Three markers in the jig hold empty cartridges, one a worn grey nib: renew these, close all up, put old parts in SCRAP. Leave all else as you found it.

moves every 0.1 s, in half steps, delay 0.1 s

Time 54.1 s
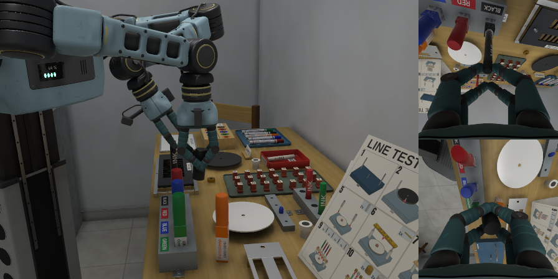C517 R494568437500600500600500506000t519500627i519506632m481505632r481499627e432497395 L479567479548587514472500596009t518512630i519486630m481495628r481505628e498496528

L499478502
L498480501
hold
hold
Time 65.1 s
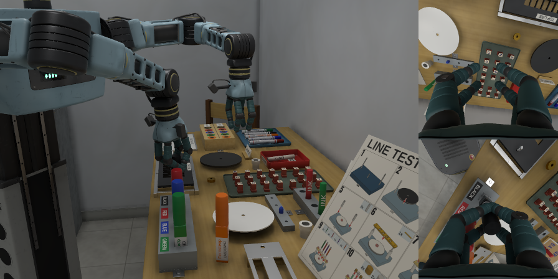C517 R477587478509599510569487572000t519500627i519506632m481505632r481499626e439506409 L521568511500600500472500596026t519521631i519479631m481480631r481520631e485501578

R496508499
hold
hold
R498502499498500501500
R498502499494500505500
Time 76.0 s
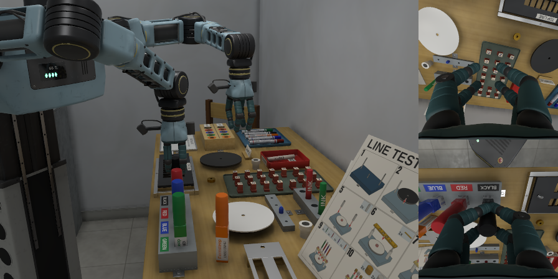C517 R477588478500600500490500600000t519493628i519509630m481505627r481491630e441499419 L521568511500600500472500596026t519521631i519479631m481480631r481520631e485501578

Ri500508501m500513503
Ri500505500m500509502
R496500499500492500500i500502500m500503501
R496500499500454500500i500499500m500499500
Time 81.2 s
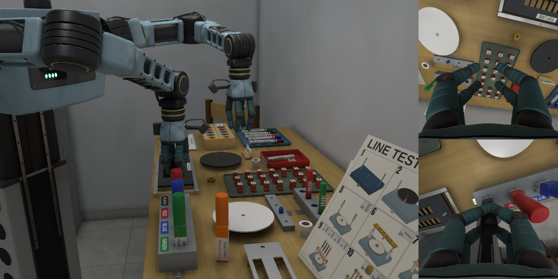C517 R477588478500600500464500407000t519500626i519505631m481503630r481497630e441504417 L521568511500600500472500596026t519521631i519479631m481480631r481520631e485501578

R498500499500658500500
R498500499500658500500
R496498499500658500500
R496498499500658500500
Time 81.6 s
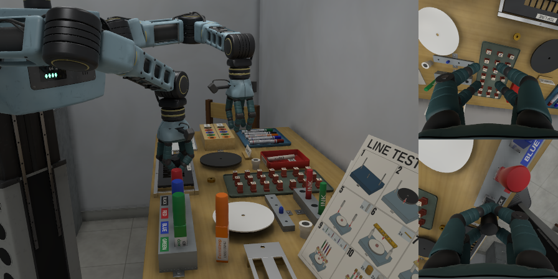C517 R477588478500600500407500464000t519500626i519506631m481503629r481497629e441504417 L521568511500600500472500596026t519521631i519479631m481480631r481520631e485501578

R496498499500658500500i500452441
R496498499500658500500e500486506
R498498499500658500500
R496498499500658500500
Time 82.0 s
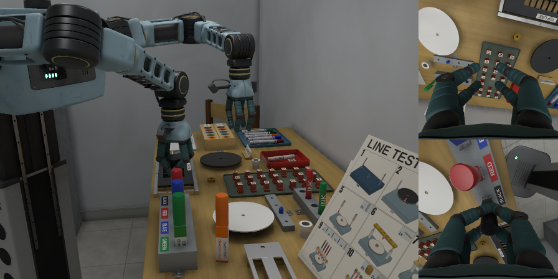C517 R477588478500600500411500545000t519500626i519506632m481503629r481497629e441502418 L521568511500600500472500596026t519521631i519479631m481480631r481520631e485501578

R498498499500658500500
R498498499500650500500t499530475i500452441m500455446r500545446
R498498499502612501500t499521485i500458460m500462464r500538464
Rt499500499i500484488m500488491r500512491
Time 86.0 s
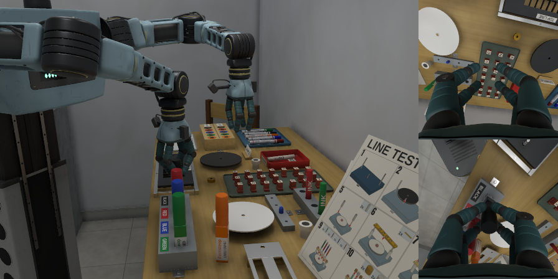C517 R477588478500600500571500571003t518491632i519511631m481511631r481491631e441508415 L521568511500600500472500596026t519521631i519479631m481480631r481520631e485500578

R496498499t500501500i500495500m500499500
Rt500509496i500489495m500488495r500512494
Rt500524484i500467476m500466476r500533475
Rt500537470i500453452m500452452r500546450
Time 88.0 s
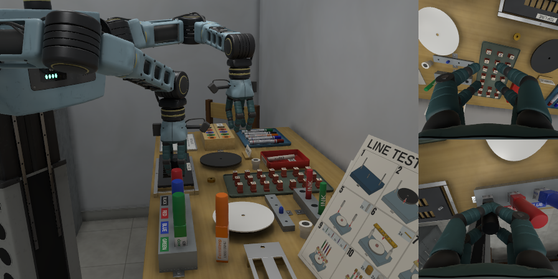C517 R477588478500600500478500402000t519501627i519508632m481504629r481498629e441505416 L521568511500600500472500596026t519521631i519479631m481480631r481520631e485501578

R496498499500658500500
R496498499500658500500t499531473i500452442m500455447r500544446
R496498499500658500500t499527479i500454453m500457457r500542456
R496498499500658500500t499523484i500458462m500461466r500538465
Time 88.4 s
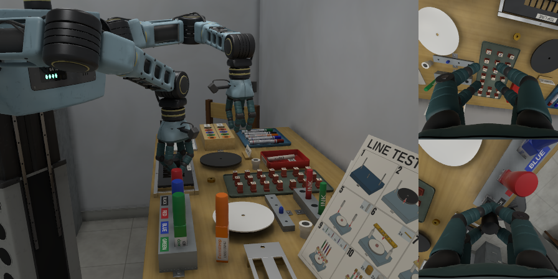C517 R477588479500600500413500451000t519501627i519508632m481505630r481498630e441504417 L521568511500600500472500596026t519521631i519479631m481480631r481520631e485501578

R499498498500658500500t499526480i500455455m500458459r500541458
R499498498500658500500t499529476i500452448m500455451r500543452e503486511
R499500498500658500500t499526480i500454455m500457458r500541458
R499498498500658500500t499529476i500452448m500454451r500541454
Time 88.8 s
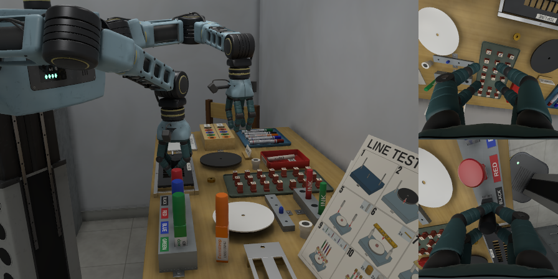C517 R477588478500600500405500531000t519501627i519508632m481507631r481501628e441502418 L521568511500600500472500596026t519521631i519479631m481480631r481520631e485501578

R497498497500660500500t499531472i500451440m500452442r500541447
R496498499500658500500t499529476i500452447m500452448r500538456
R496498499500642500500t499526479i500454453m500454453r500535462
R498498499500598500500t499512491i500468474m500467474r500521482
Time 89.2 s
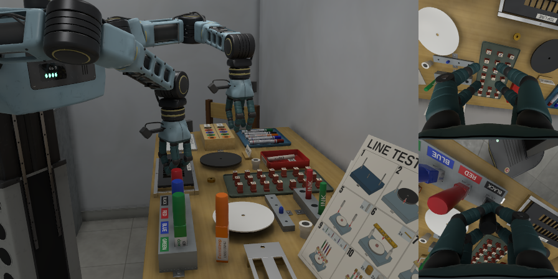C517 R477588478500600500459500591000t520501627i519508632m481509632r481503627e441500419 L521568511500600500472500596026t519521631i519479631m481480631r481520631e485500577

Rt499489502i500497494m500496494r500492500
Rt499478504i500514499m500512499r500475505
R499498498501508498500t499480504r500475505
Rt499483503r500474505
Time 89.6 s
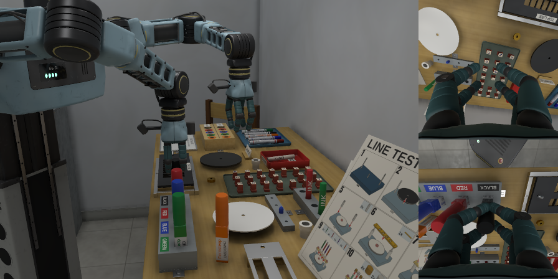C517 R477588479500600500490500600007t519488629i519511629m481514630r481494628e441500419 L521568511500600500472500596026t519521631i519479631m481480631r481520631e485500578

R496500499
Rt500498501r500495501
R496492501t500501500r500501500
R496470499
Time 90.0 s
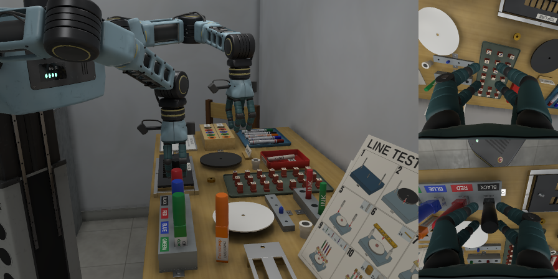C517 R477588478500600500491500600028t519476631i519521631m481521631r481475631e441499419 L521568511500600500472500596026t519521631i519479631m481480631r481520631e485500578

R497444495
R498414487500502500500
R499408468502504501500
R502432432500508500500
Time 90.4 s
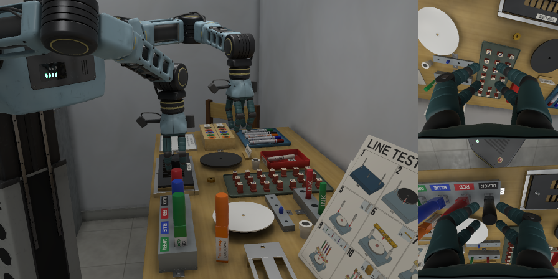C517 R477579477501600500492500600027t519478631i519522631m481522631r481477631e440494416 L521568511500600500472500596026t519521631i519479631m481480631r481520631e485500578

R505464408499510502500
R508488406499510502500
R504500424499508502500
R501502454
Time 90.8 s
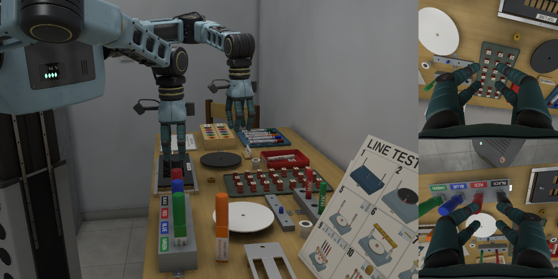C517 R478573465500600500496500600027t519478631i519522631m481522631r481477631e436491406 L521568511500600500472500596026t519521631i519479631m481480631r481520631e485500578

hold
hold
hold
hold
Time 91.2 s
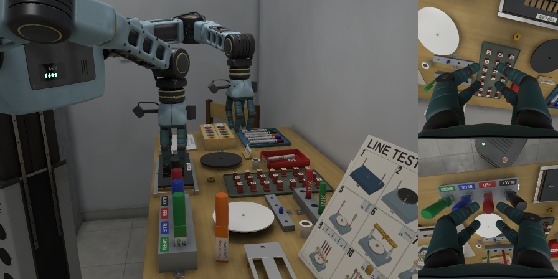C517 R479573461500600500498500600027t519478631i519522631m481522631r481477631e435491404 L521568511500600500472500596026t519521631i519479631m481480631r481520631e485500578

hold
R499516498501502498500
R499534498501504498500
R499552498500506500500
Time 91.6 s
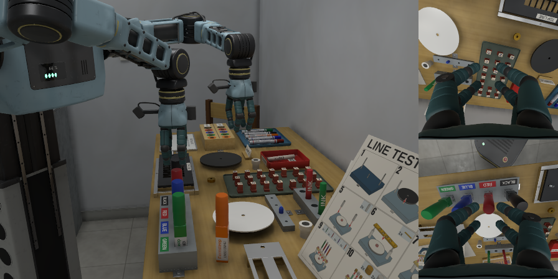C517 R479575461500600500499500600027t519478631i519522631m481522631r481477631e435491404 L521568511500600500472500596026t519521631i519479631m481480631r481520631e485500578

R498560499
R498560499
R498554499
R496536499
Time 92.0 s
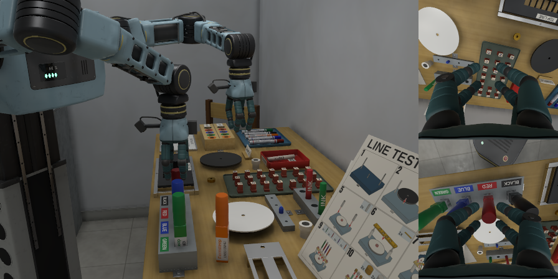C517 R479585461500600500501500600027t519478631i519522631m481522631r481477631e437496406 L521568511500600500472500596026t519521631i519479631m481480631r481520631e485500578

R496520499
R496506499501500498500
Rt500505500i500496500m500495500r500505500
hold
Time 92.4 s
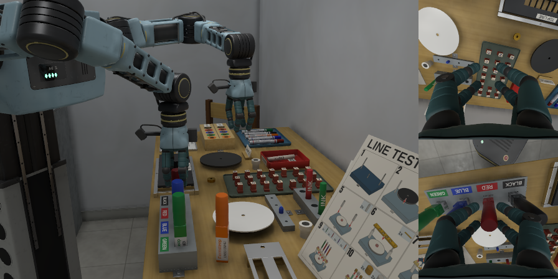C517 R479587461500600500501500600026t519478631i519521631m481521631r481478631e437498406 L521568511500600500472500596026t519521631i519479631m481480631r481520631e485500578

Rt500505500i500496500m500495500r500505500
Rt500505500i500496500m500495500r500505500
Rt500505500i500496500m500495500r500505500
Rt500505500i500496500m500495500r500505500
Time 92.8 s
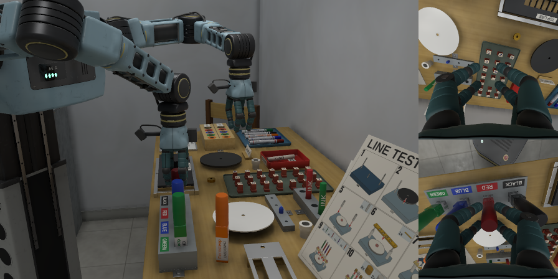C517 R479587461500600500501500600015t519485631i519516631m481515631r481484631e437498406 L521568511500600500472500596026t519521631i519479631m481480631r481520631e485500578

Rt500505500i500496500m500495500r500505500
R498500499t500505500i500496500m500495500r500505500
Rt500505500i500496500m500495500r500505500
Rt500505500i500496500m500495500r500505500
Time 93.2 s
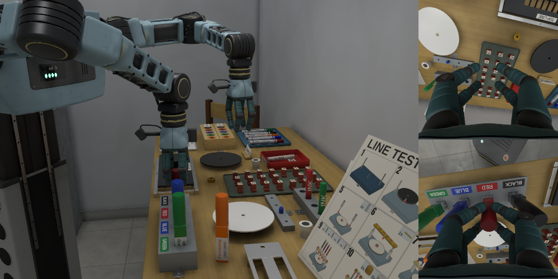C517 R479587461500600500501500600004t519491631i519512631m481510631r481490631e437498406 L521568511500600500472500596026t519521631i519479631m481480631r481520631e485500578

Rt500505500i500496500m500495500r500505500
Ri500496500r500505500
Rt500507496i500489495m500488494r500511494
Rt500524484i500466476m500464474r500535475
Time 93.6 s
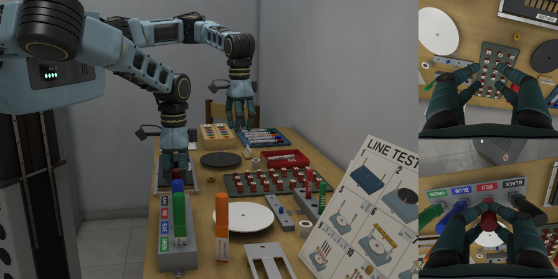C517 R479587461500600500501500600000t519495631i519509631m481507632r481493631e437498406 L521568511500600500472500596026t519521631i519479631m481480631r481520631e485500578

Rt500535471i500453453m500452450r500547451
Rt500536467i500453445m500452441r500547443
R496498499500492500500i500453446m500453442r500544445
R496496499500454500500t499535469r500544446
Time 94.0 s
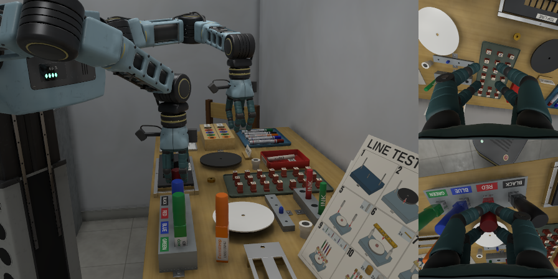C517 R479587461500600500500500600000t520498629i519506630m481504630r481498629e437498406 L521568511500600500472500596026t519521631i519479631m481480631r481520631e485500578

R496498499500408500500
R496498499500372500500
R498498499500354500500r500543447
R498498499500346500500t499531472i500453445
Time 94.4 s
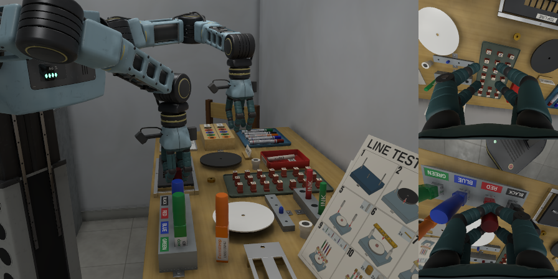C517 R479587461500600500448500585000t519501627i519507630m481504631r481499628e437499405 L521568511500600500472500596026t519521631i519479631m481480631r481520631e485500578

R496498499501342498500
R496500499499342498500
R496500499499342498500r500543448
R498500499498342499500i500452444m500452441
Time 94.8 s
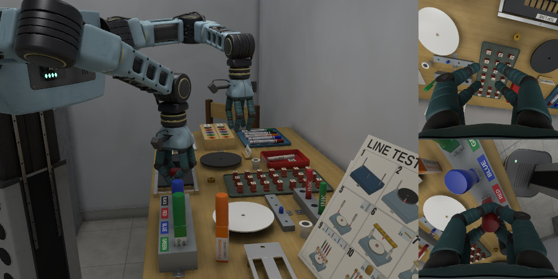C517 R479587461500600500402500519000t519501627i519508631m481505631r481499628e437501404 L521568511500600500472500596026t519521631i519479631m481480631r481520631e485500578

R498498499500342500500e501502502
R496498499500342500500m500452440
R496498499500342500500i500452443
R496498499501342498500t499529474
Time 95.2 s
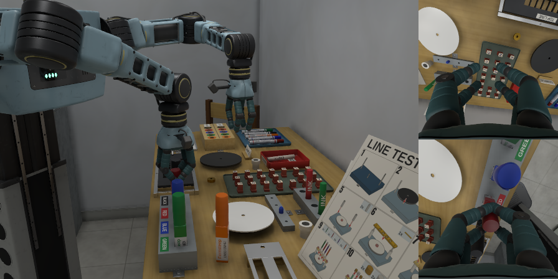C517 R479587461500600500420500440000t519503626i519508631m481506632r481499628e437502404 L521568511500600500472500596026t519521631i519479631m481480631r481520631e485501578

R496500499501342498500
R498500499501342498500
R498500499499342498500r500541450
R498500499499342498500
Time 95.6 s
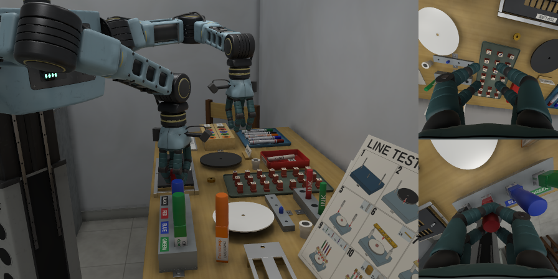C517 R479587461500600500491500400000t519503626i519508631m481506632r481501627e437503404 L521568511500600500472500596026t519521631i519479631m481480631r481520631e485501578

R499500498500342500500
R499500498500342500500
R499500498500342500500i500451442
R496500499500342500500m500451439
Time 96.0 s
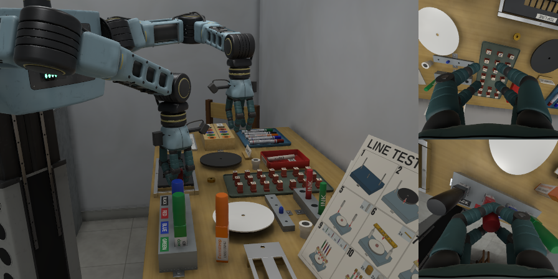C517 R479587461500600500568500427000t519503626i519509632m481506632r481501627e436504403 L521568511500600500472500596026t519521631i519479631m481480631r481520631e485501578

R498498499500342500500
R498500499500342500500
R498500499500350500500t499528475i500451443m500451440r500541452
R496500499500388500500t499519485i500458461m500457459r500533469e502500501
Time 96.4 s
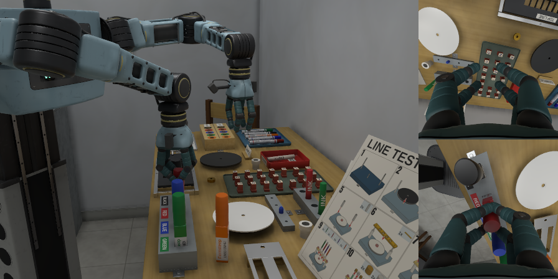C517 R479587461500600500600500501000t519503626i519509632m481507632r481501627e436505403 L521568511500600500472500596026t519521631i519479631m481480631r481520631e485501578

Rt499498499i500482488m500483487r500508494
Rt499481505i500506499m500507498r500484503
Rt499480505i500509499m500510498r500481504
Rt499483505i500512502m500509500
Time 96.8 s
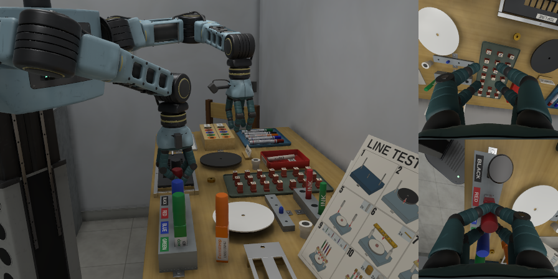C517 R479587461500600500596500529003t519490629i519510629m481511630r481492629e436505403 L521568511500600500472500596026t519521631i519479631m481480631r481520631e485500578

Rt499489503i500510502r500487503
Rt500496501i500504501r500494501
R498498499500508500500t500499500r500498500
R498498499500546500500t500501500m500501500r500501500
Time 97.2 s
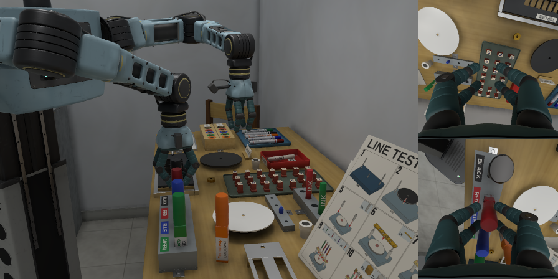C517 R479587461500600500596500528021t518480631i519518631m481517631r481481631e436505403 L521568511500600500472500596026t519521631i519479631m481480631r481520631e485500578

R498498499500590500500
R498498499500628500500t500501500
R496500499500646500500
R496500499500654500500
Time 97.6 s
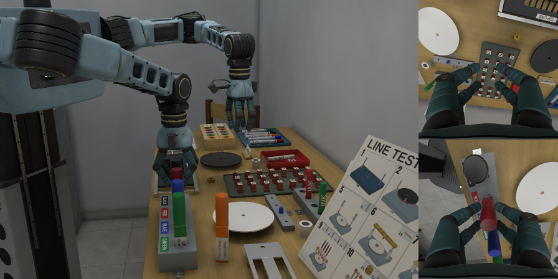C517 R479587461500600500597500474020t518481631i519518631m481518631r481482631e436505403 L521568511500600500472500596026t519521631i519479631m481480631r481520631e485500578

R496500499500656500500e503492505 Le500500500
R498498499500658500500
R498498499500658500500
R498498499500658500500
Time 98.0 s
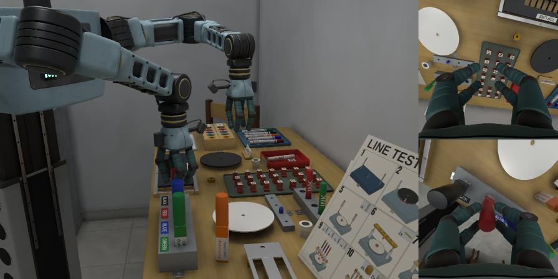C517 R479587461500600500546500411020t518482631i519518631m481518631r481482631e436504403 L521568511500600500472500596026t519521631i519479631m481480631r481520631e485500578

R496500499500658500500
R496500499500658500500
R496498499500658500500
R496498501500658500500
